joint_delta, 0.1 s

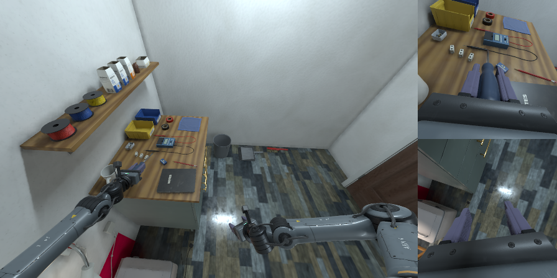R joints 23 65 -77 126 -11 -60 -86, 349 -247 778, 50 0 -87, 0 -100 0, 64. L joints 75 29 -107 65 1 -9 -87, 777 122 932, 79 -43 -43, -47 -88 1, 30. Torso joints 510. Base. Head -25 45. Camera 234 -34 1566, 64 -30 -71, -42 -91 0

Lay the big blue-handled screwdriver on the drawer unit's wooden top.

R500500500500500501500500 L458463498416545540488470 B500500500
